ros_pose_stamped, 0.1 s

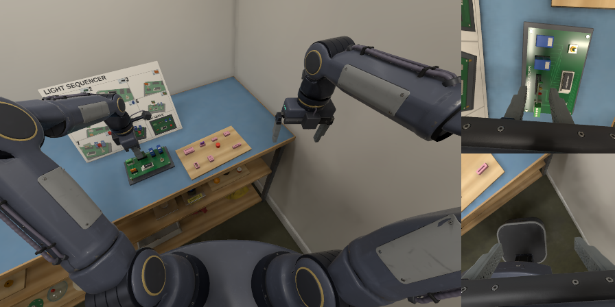R 403 -190 252, 0 0 -100, 0 -100 0, 110. L 491 358 73, 0 0 -100, -88 -48 0, 33. Camera 47 0 651, 60 0 -80, -1 -100 0
right_pose: {position: {x: 0.4031, y: -0.1896, z: 0.2516}, orientation: {x: 1.000, y: 0.000, z: -0.001, w: 0.000}}
right_gripper: {position: 0.1100}
left_pose: {position: {x: 0.4908, y: 0.3581, z: 0.0727}, orientation: {x: 0.860, y: -0.510, z: -0.002, w: 0.000}}
left_gripper: {position: 0.0334}

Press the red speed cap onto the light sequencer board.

right_pose: {position: {x: 0.4030, y: -0.1896, z: 0.2516}, orientation: {x: 1.000, y: 0.000, z: -0.001, w: 0.000}}
left_pose: {position: {x: 0.4953, y: 0.3428, z: 0.0906}, orientation: {x: 0.860, y: -0.510, z: -0.002, w: 0.000}}
